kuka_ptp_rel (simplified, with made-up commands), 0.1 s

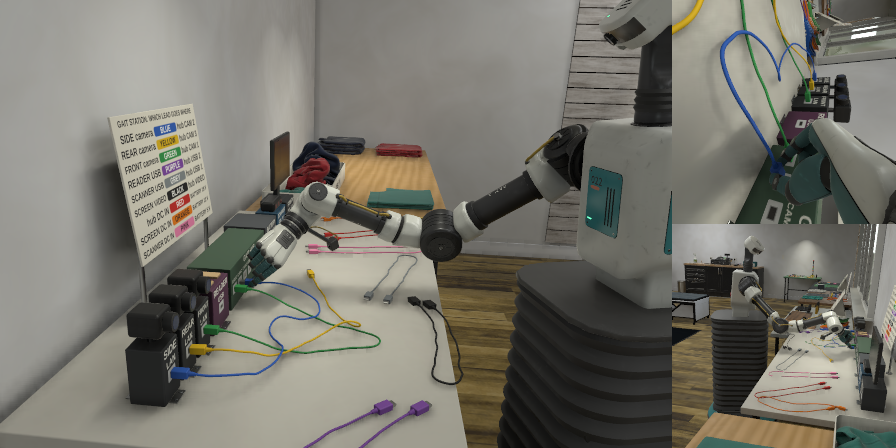R joints 45 26 69 59 -72 -102, 677 -362 851, 66 -14 -74, 21 98 0, 2, tips 17 34 124, 17 57 125, 6 45 62, -10 43 55, -22 42 51. Torso joints 283. Base. Camera 675 781 1325, -15 -95 -28, -99 15 2

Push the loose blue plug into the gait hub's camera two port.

PTP_REL {A1 -0.88, A2 0.30, A3 1.33, A4 0.23, A5 -0.07, A6 0.62}
GRIP(0.0)
